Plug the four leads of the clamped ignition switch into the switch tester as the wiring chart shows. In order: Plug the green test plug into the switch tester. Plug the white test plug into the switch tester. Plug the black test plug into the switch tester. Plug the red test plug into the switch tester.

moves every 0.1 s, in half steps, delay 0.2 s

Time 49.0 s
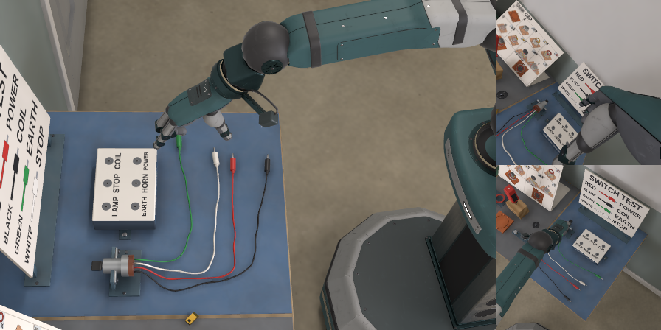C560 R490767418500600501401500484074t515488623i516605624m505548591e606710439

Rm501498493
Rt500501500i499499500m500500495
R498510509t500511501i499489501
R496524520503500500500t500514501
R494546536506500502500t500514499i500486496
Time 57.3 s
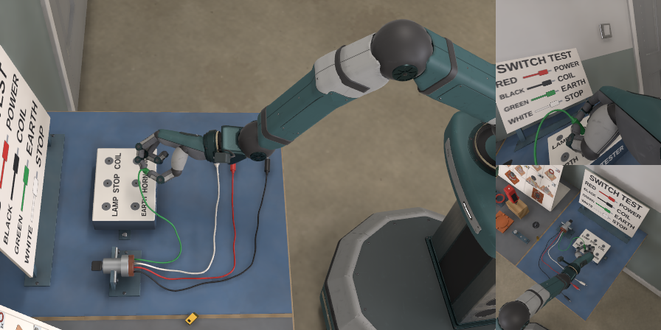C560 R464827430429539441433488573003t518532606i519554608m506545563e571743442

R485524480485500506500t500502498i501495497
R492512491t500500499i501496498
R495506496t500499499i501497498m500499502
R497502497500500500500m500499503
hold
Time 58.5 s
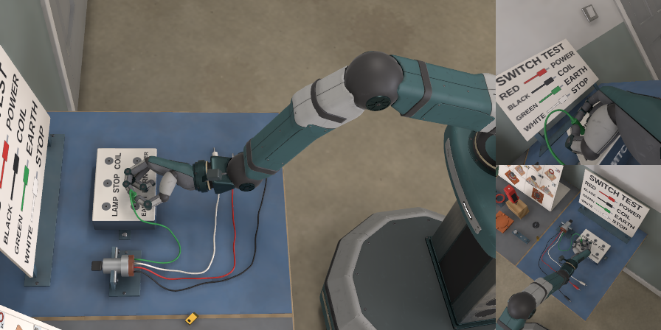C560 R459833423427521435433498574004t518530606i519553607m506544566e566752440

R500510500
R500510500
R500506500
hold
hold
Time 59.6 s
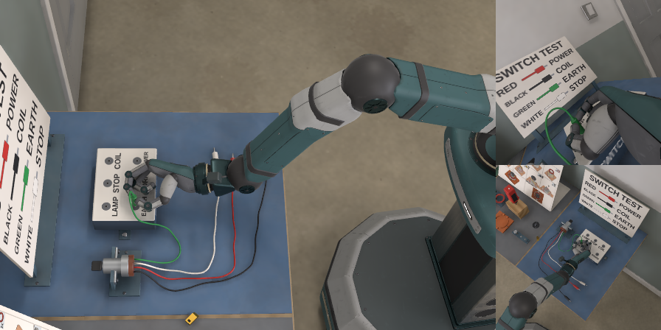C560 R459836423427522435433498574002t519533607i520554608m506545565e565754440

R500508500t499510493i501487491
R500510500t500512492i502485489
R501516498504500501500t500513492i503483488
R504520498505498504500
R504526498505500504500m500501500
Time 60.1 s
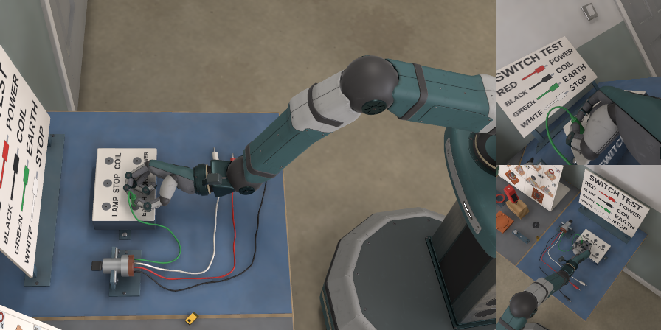C560 R459837423427522435433496574001t519533607i519554608m506544563e564756440

R503528500505500504500
R503526500
R503518500501500498500
hold
hold
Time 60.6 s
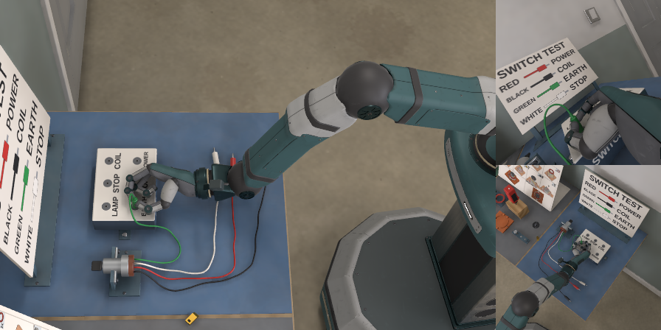C560 R459839423426521436433491574001t522534606i519554608m506545563e563759439

R500506500t498509494i502487491
R502500501t499503498i501495497
R505496504t500499500i500501500
R511494509500502500500t500496501i499503500
R525488523506502499500t500494501i499505500
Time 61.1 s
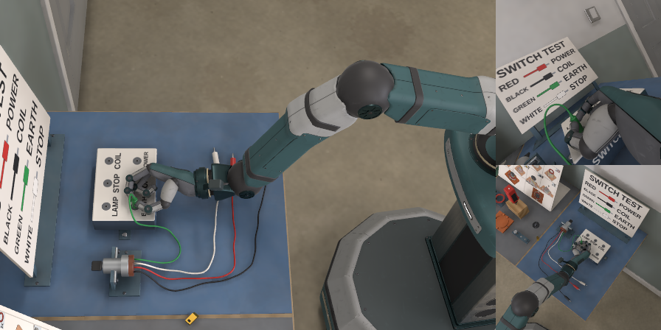C560 R460839423427522436433491574001t521534607i520554608m506545563e564758440

R541478536517504495500t497491499i498514499m500499505
R556466545536502488500t497495499i499512499m500498507
R564456552555498480500t497498499i499508499m500498507
R560456546569492476500t498501500m500500506
R553464540575486471500m500500504
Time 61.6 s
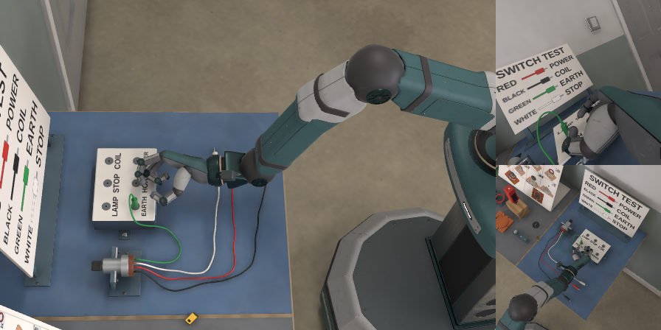C560 R469835431427537442433482572016t519525606i518567608m506544568e570743444

R545474534576480469500m500500503
R542480531575476468500
R540488530570472467500
R539496529568468467500
R539506529568464467500
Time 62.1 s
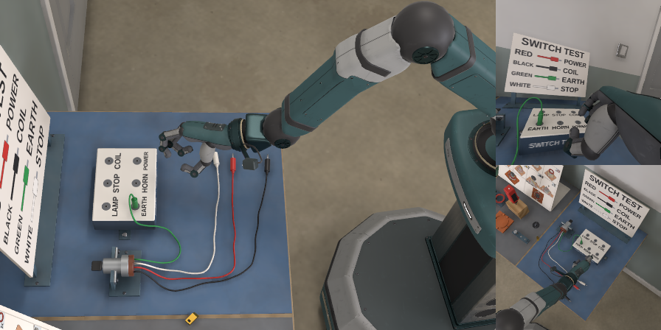C560 R483829443449582472417462541015t517526606i517569607m506543574e585725447

R540516530565460468500
R542528531563456466500
R542540531558454467500
R539558531551456469500
R534570528541462474500
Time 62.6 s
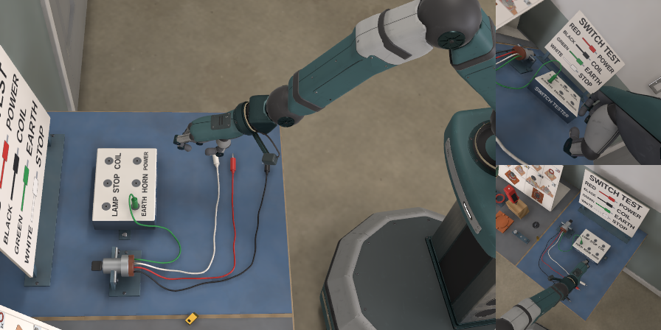C560 R494833452477597513403479490015t517526606i517569607m506543574e590721449

R523562519524476483500
R511546509512488492500
R505526504
R502514501
R502506501
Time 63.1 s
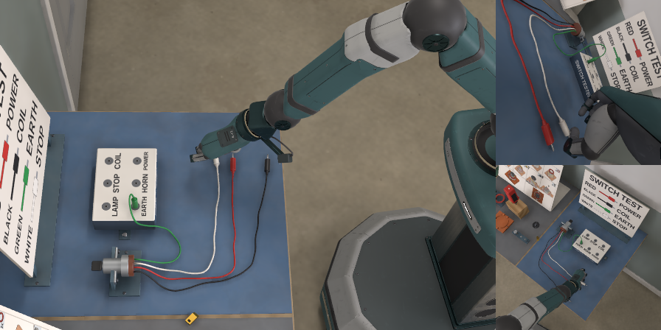C560 R501848457487593533407500464015t517526606i517569607m506543574e584726450

hold
hold
hold
R500512500t500505500i500495500
R500522500
R498528499
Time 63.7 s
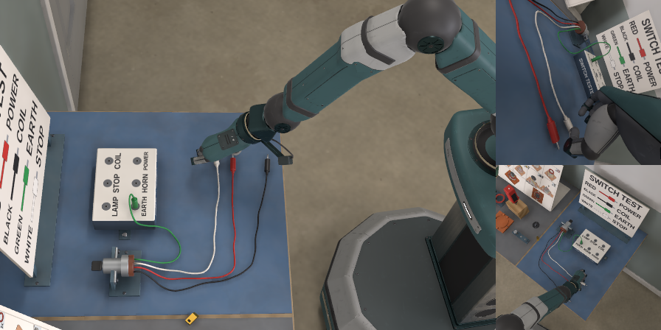C560 R501849458487593533407500464015t517526606i517568607m506543574e583727450

R498526499i500495500
R500518500
Rt501501500i501495500
Rt502503500i501495500
R503504500
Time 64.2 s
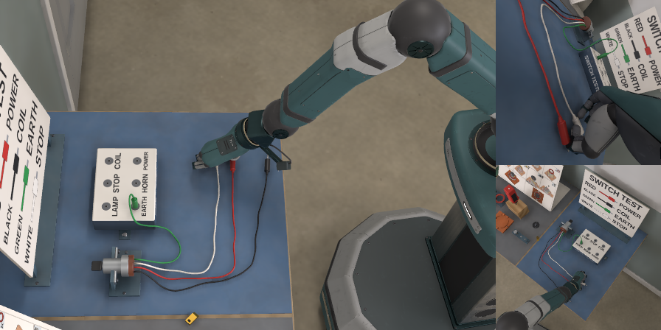C560 R501854458487593533407500464006t516531606i518561608m506543574e580730450

Rt501504500i500495500
Rt501499500i499500500
Rt501501499i500498499m500500499
Rt501504498i501496498m500500497
Rt501505498
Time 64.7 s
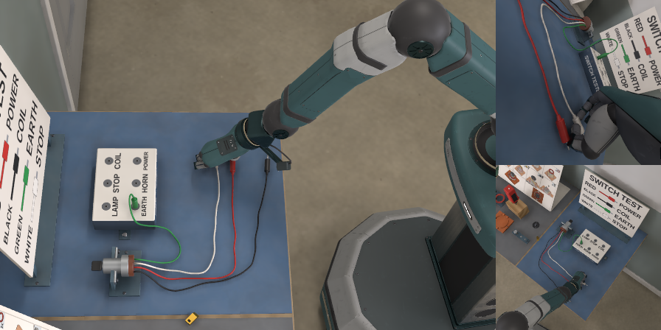C560 R501854458487593533407500464003t517533607i518557607m506543574e580730450

Rt501505498i501495498m500500497
Rt501505497m500500497
Rm500500497
R502496501t501505498m500500497
R502488501
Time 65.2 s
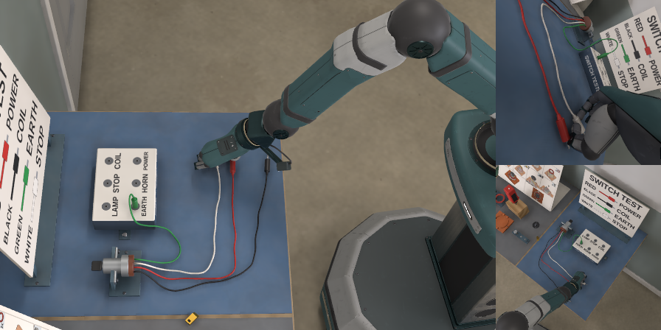C560 R501854458487593533407500464001t517534606i519556607m507543569e580730450

R500478500t501504498m500500497
R500472500t500502499i500497500m500500497
R500480500i500498500m500501498
Rm500501500
Rt500502499m500501501
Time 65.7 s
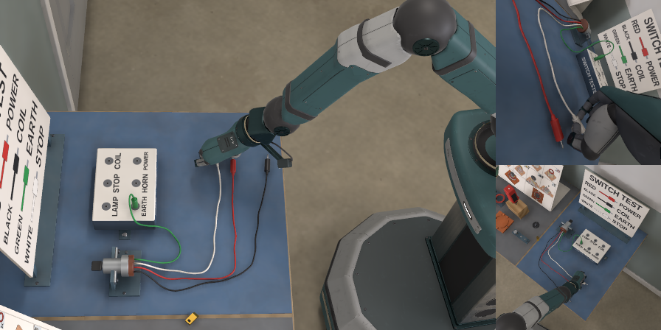C560 R501850458487593533407500464001t517534606i519556608m507543565e583727450

Rm500500502
R500498500
R494482498496504502500
R484460495491510505500
R468440489479522514500
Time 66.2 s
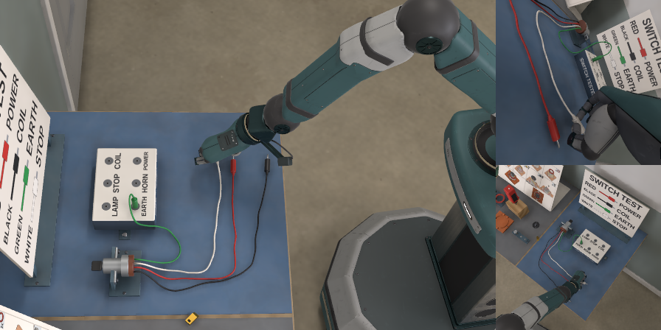C560 R501849458487593533407500464002t517534607i518557608m507544566e584726450

R453430485466534519500
R440432482454544525500
R431438480446548528500t500503498i501496498
R430452479440546529500m500500499
R430462479439544531500t501504498m500501498
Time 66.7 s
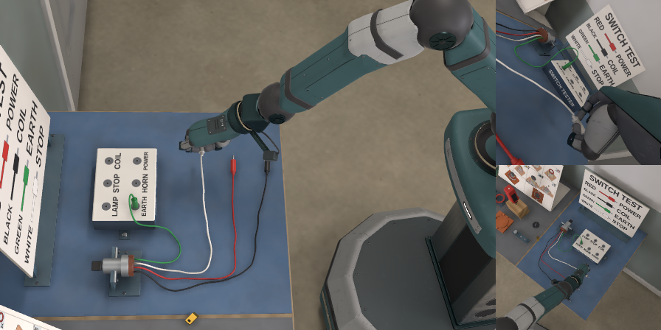C560 R490834453479597511402479494002t517534606i518557608m507544566e587723449

R430472479436542531500i501495498m500500497
R430480479434538531500t501505497i501495497m500501498
R432490479432534530500m500500498
R432500479431530531500t501506497i501494497
R431510477429528530500
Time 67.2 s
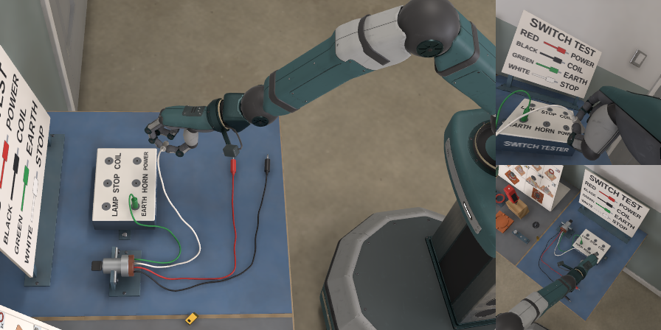C560 R470825446452583472417467545001t517534606i519556608m507545564e580730448

R429520476428524529500
R430530475432518527500
R435540476441512522500
R450538480460506514500
R466532485480502509500
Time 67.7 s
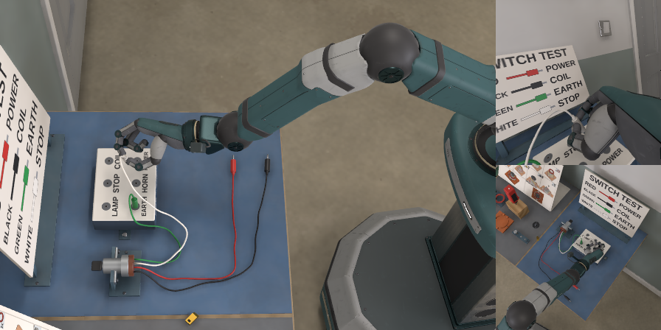C560 R451828439428542445435488575001t517534606i519556608m507545563e567750446

R483518492491500505500
R493510497t500505498i500495498
R497504500t500503499i500497499
R499502502500500500500m500500502
Rm500500503
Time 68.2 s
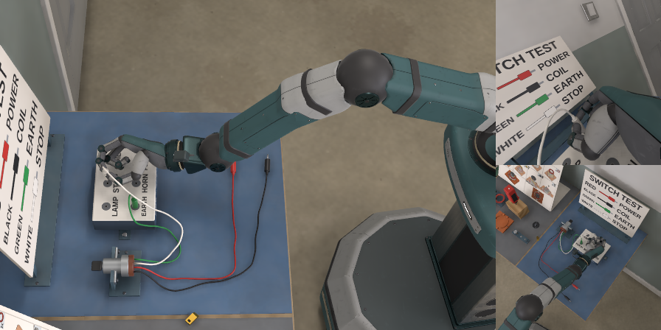C560 R445833435425529441437496578001t517534606i519556608m507545563e563758445

R500500500
Rm500500502
hold
hold
R502504501499500504500
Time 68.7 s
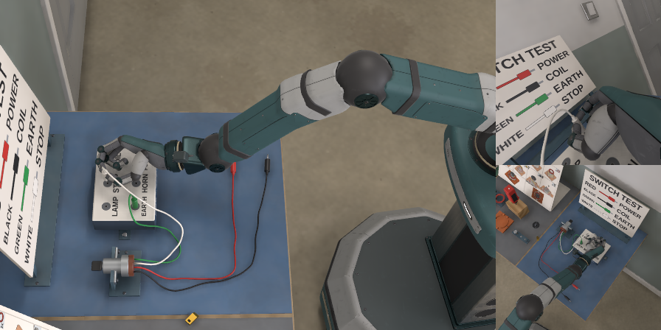C560 R445833435425529441437496578001t517534607i519556608m507545566e563758445

R503508500497500507500
R503510500495500506500
R500510500497500503500
R500510500
R500508500
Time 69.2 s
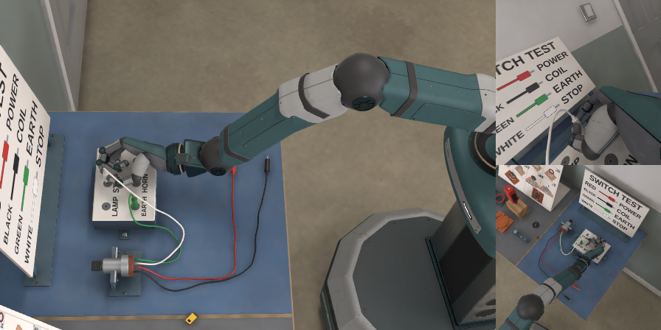C560 R445835435424525441438495578001t517534607i519556608m507545566e562761445

hold
hold
hold
R499502502t501505497i501495497
Rt501508496i501492496
R499504502m500500498
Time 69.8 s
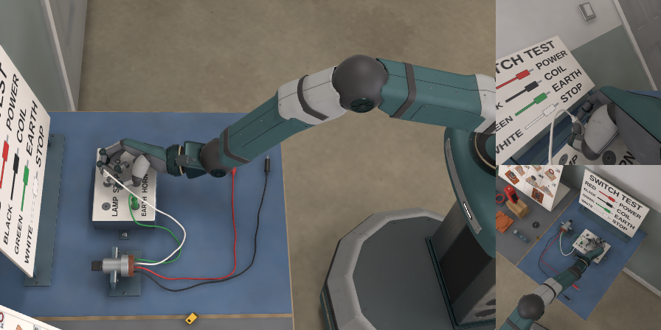C560 R445836435424525441438495578001t517534607i519556608m507545566e562762445

R500506500t501509496i502491495
R502508501t501511495i502490494m500500497
R500508500t501513494i502488493
R500510500t501514492i502487492
R501512498502500501500t502516491i503486490
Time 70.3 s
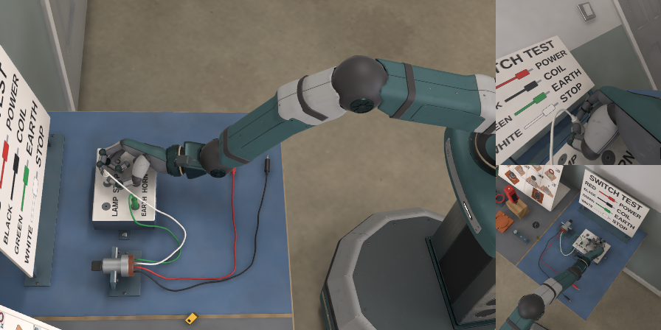C560 R445836435423525441438495578001t517534607i519555608m507545564e562762445

R503518500503500503500t502517490i503484489
R502520501505500504500
R502526501506500502500m500501500
R501530498506500502500
hold
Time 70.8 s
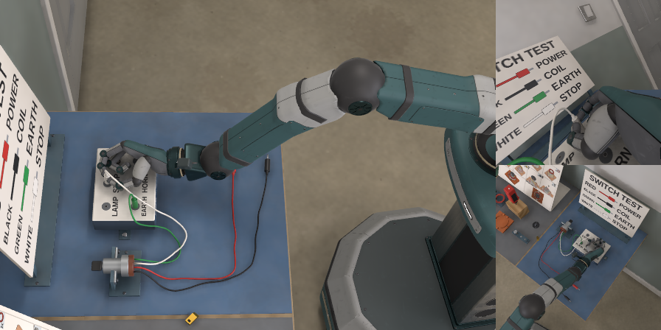C560 R445838435423524441438491578000t519535606i519555608m507545563e561765445

R503522500
hold
hold
R502508501t499508496i502491495
R502500501t500500499i500499500
R505496504t500498500i500502500
